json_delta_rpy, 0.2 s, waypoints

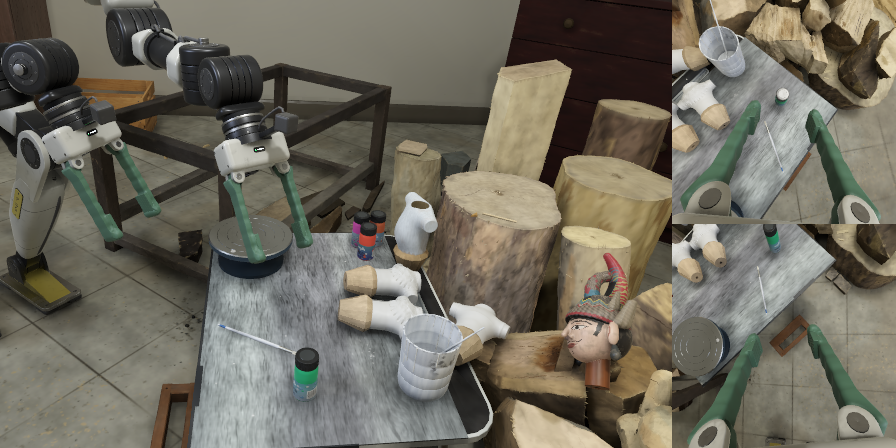R 628 10 224, 47 15 -87, 19 -98 -7, 66. L 853 106 232, 56 -15 -82, -26 -97 0, 66. Camera 1297 -396 646, -50 72 -49, 79 60 8

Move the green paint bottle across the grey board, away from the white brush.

{"right": {"position": {"x": 0.0, "y": 0.0, "z": -21.0}}, "left": {"position": {"x": 0.0, "y": 0.0, "z": -20.0}, "rotation": {"roll": 0.0, "pitch": -0.1, "yaw": 0.0}}}
